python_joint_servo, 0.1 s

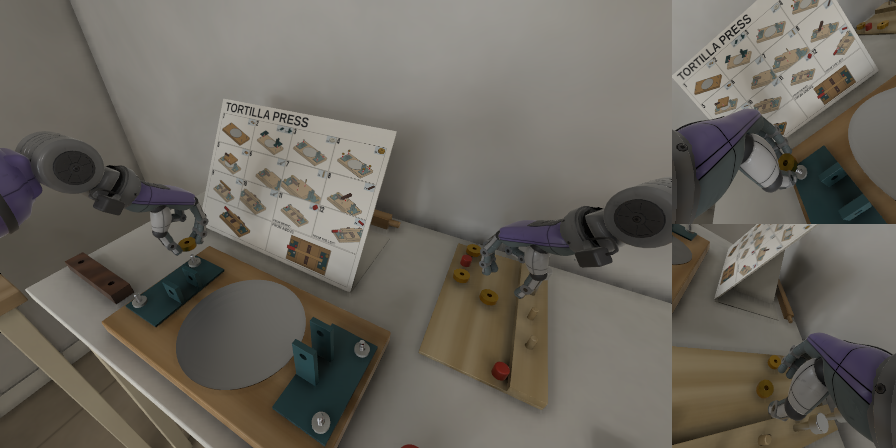R joints 133 45 -122 90 103 -32 -2, 600 -165 66, 0 0 -100, 75 66 0, 44, tips 15 17 125, 24 76 125, 6 76 125, -10 40 66. L joints 100 80 -75 97 88 -51 -3, 528 395 88, 1 0 -100, -95 32 0, 23, tips 15 -26 125, 23 -64 125, 6 -64 126, -10 -43 56. Torso joints 409. Base. Camera 178 22 445, 78 20 -59, 25 -97 0
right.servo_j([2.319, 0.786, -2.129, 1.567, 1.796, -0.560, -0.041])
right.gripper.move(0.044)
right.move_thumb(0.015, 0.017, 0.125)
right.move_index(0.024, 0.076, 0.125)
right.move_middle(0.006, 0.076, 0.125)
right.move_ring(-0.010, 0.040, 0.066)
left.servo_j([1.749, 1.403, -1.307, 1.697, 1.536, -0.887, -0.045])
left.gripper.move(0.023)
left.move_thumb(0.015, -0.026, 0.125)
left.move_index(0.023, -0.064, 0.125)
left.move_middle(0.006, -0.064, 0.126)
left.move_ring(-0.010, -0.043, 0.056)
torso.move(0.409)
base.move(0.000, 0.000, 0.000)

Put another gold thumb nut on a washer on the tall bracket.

right.servo_j([2.286, 0.766, -2.139, 1.562, 1.759, -0.523, -0.008])
right.move_thumb(0.015, 0.018, 0.125)
right.move_index(0.024, 0.076, 0.126)
right.move_ring(-0.009, 0.041, 0.066)
left.servo_j([1.750, 1.402, -1.307, 1.698, 1.535, -0.888, -0.042])
left.gripper.move(0.008)
left.move_thumb(0.014, -0.034, 0.123)
left.move_index(0.023, -0.062, 0.124)
left.move_middle(0.006, -0.058, 0.124)
left.move_ring(-0.010, -0.043, 0.055)
